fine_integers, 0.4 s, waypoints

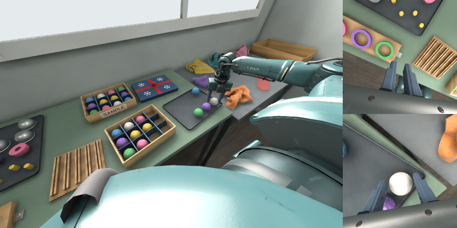R 407 -488 35, -1 0 -100, -56 -83 1, 52. L 370 379 224, 0 0 -100, 33 -94 0, 15. Base. Head -29 48. Camera 98 -39 456, 58 -33 -74, -49 -87 0
40731,-48800,3548,29968,-9162,-157,5155,37003,37907,22396,-30969,-5266,48,1473,0,0,0,-5141,8369

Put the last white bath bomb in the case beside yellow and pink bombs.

40692,-48728,3356,29893,-9137,-143,4155,37001,37913,22392,-30971,-5268,46,1473,2,-13,-2,-5123,8368
